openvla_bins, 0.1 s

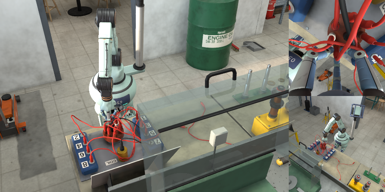R -201 135 1731, 2 80 60, -83 35 -44, 18, tips 0 -18 147, 14 9 147, -15 8 147. Base. Camera 1280, -3 -80 -60

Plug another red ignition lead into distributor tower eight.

128 128 128 128 128 128 8 128 132 126 123 125 124 133 125 124 128 128 128
